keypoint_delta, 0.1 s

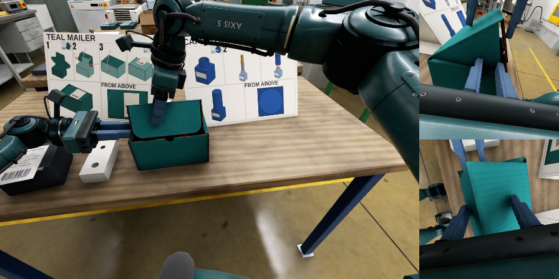R -131 247 404, -34 94 1, -18 -8 98, 70. L -209 290 379, 97 13 20, 20 1 -98, 22. Base. Camera 407, 0 65 76, 100 0 0

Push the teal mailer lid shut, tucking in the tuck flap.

R500511505497501507500499498 L500506500501505496499506504 B500500500
